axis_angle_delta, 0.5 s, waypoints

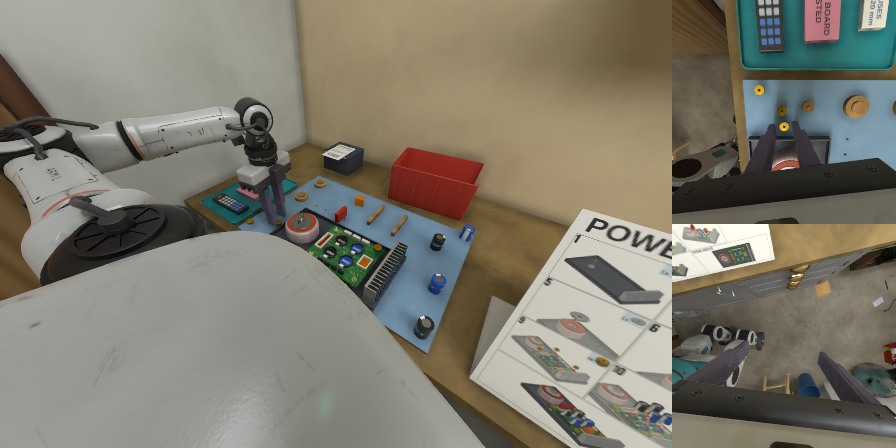R 275 -416 216, 0 0 -100, 0 -100 0, 128. L 232 559 41, 0 0 -100, 87 49 0, 30. Base. Head 58 42. Camera 115 70 439, 40 63 -67, 84 -54 0

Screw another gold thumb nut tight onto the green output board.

right position: 0.0 0.0 0.0
left position: 0.0 0.0 -1.6; rotation: 0.13 -0.09 -0.99 0.6
base: 0.0 0.0 0.0
head: -0.1 0.0
